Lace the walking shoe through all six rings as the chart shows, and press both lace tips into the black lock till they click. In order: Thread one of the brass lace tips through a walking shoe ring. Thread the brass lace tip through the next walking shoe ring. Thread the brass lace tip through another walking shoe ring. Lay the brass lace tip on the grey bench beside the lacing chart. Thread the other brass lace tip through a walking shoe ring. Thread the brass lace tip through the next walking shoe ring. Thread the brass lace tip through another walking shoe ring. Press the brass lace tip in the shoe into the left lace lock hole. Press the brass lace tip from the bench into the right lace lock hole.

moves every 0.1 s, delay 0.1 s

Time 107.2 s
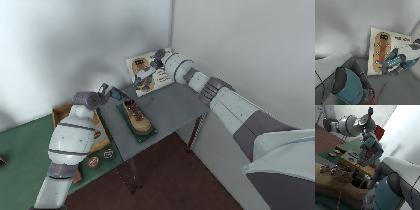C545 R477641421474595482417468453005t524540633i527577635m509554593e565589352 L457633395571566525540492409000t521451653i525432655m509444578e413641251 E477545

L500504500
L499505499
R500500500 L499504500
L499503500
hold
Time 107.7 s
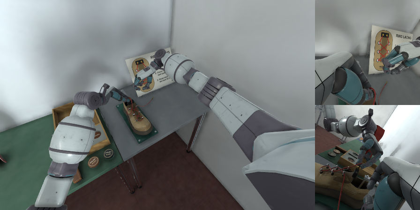C545 R477641421474595482417468453005t524540633i527577635m509554593e565589352 L457635396570567524540491409000t521451653i525432655m509444578e413640252 E477545

hold
hold
L500502500t501488496i502511496m500501501
L500504500t502483494i503517494
L500505500t502482494
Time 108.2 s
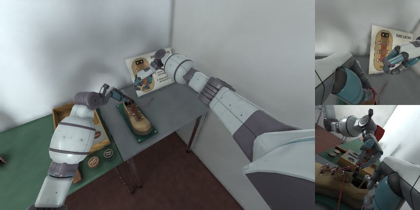C545 R477641421474595482417468453005t524540633i527577635m509554593e565589352 L457635396570567524540491409000t521451653i525432655m509444579e413640252 E477545

L500505500
hold
hold
hold
L500505500
L500506500
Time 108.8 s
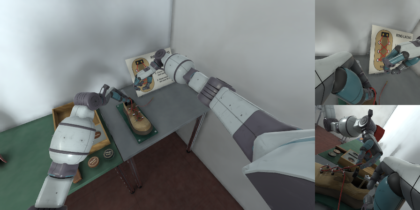C545 R477641421474595482417468453005t524540633i527577635m509554593e565589352 L457635396570567524540491409000t522451653i525432655m509445579e413641252 E477545

L500507500
L501504501
Lt503492497i501510496
L504504500t503496499i501506498m500500501
Lt503500500i500503499m500500503
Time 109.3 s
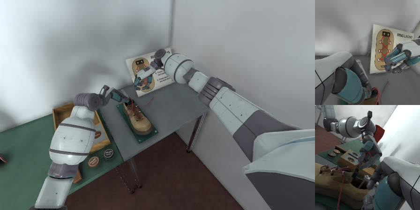C545 R477640421474595482417469453005t524540633i527577635m509554593e565589352 L456637396570567524540491409000t519445651i525435654m509445579e413641251 E477545

Lm500501505
Lm500501505
L503503501m500501504
L502502501
L502503500
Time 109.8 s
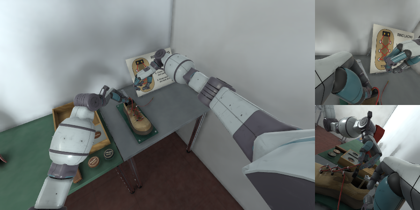C545 R477641421474595482417469453005t524540633i527577635m509554593e565589352 L456637396570567524540491409000t521445651i525435654m509446585e413641251 E477545

L502504500m500500501
hold
L503505501
L503505501
hold
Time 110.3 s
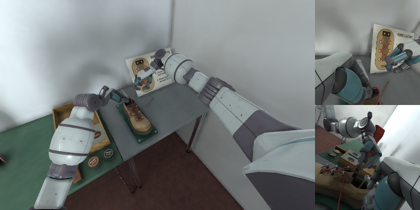C545 R477640421474595482417469453005t524540633i527577635m509554593e565589352 L456637396570567524540491409000t522445651i525435654m509446587e413641251 E477545

hold
hold
L501503500
L500501500t499504501i500499500m500500502
Lt499510502i499494501m500500505
L502499501t499513502i499490501m500500506
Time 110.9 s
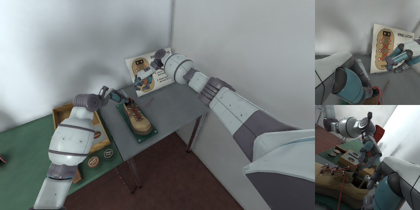C545 R477641421474595482417468453005t524540633i527577635m509554593e565589352 L455637395570567524540491409000t523446651i525435654m509446587e412641250 E477545

L503499500t499512501
L504497500t499508501
L503497500t500503500
L503497500
Lt500499500
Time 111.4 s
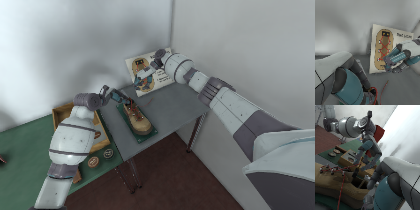C545 R477640421474595482417468453005t524540633i527577635m509554593e565589352 L456636395570567524540491409004t521460653i524425655m509446593e413641251 E477545

hold
hold
L500500500t500497500i500504500
L501500500t500495500i500506500
Lt500495500
Lt500495500i501506500
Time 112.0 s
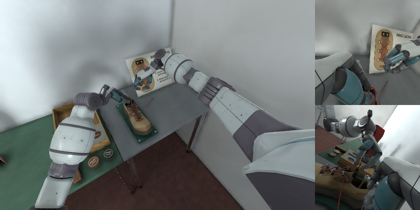C545 R477640421474595482417468453005t524540633i527577635m509554593e565589352 L457636395570567524540491409000t521457653i524428655m509446593e413641251 E477545

L500500500t500495500i501506500
Lt500495500i500501500
Lt500497499i501506498
Lt501491496i502511496m500500497
Lt502482494i503519493m500501496
